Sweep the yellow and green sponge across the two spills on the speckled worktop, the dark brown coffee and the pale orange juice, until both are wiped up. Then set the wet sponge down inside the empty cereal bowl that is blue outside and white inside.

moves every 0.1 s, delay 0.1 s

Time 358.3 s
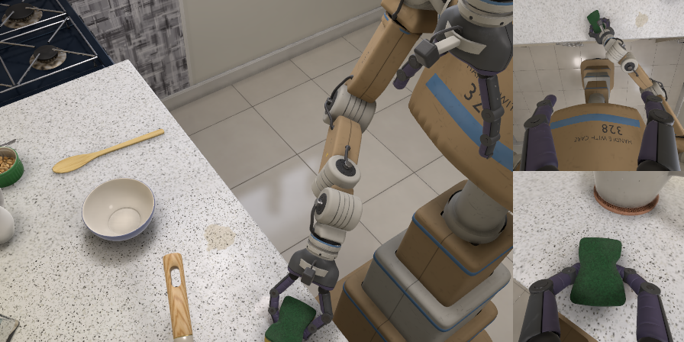C551 R516715332466570438412500548041t500469646i500527646e550678435 L559606361500600500445500584126t500575646i500426647e623547343

R483474518501504499500
R476473529501506500500
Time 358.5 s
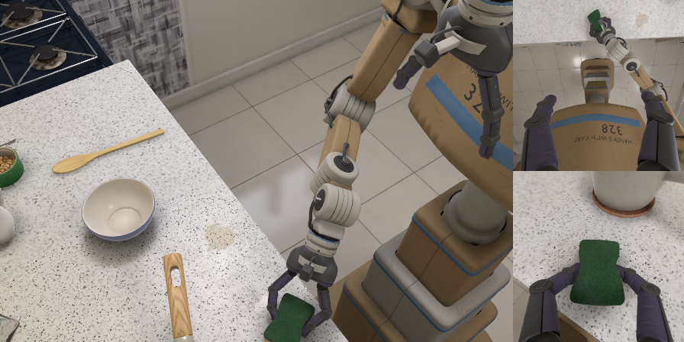C551 R514712333466571438412500548042t500469646i500527646e550678435 L559606361500600500445500584126t500575646i500426647e623547343

R471476537501507500500t500505499e502503511
R468477540501507500500e505503506
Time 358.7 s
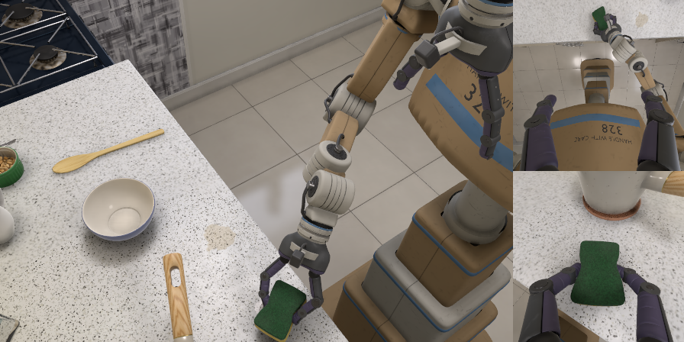C551 R508706341463571440415500553042t500469646i500527646e551679438 L559606361500600500445500584126t500575646i500426647e623547343

R468479541501507499500e509503498
R468479541501507499500
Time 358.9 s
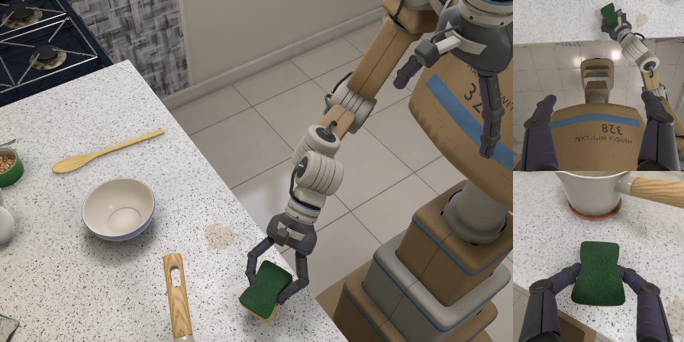C551 R501702349461572442418500557042t500469646i500527646e553679438 L559606361500600500445500584126t500575646i500426647e623547343

R466480541502508499500
R464482539502508499500
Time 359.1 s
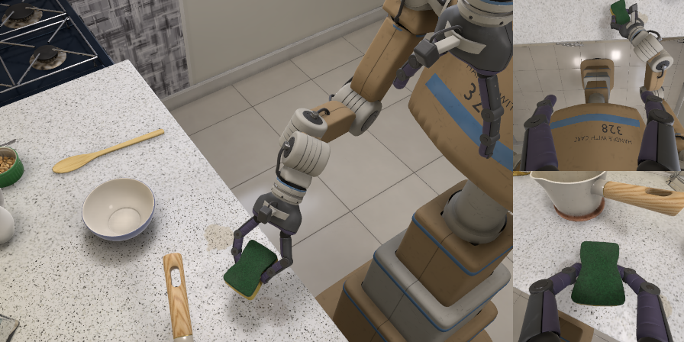C551 R494698358459572445420501561042t500469646i500527646e556680434 L559606361500600500445500584126t500575646i500426647e623547343

R460483537502509499500
R459485533502509500500
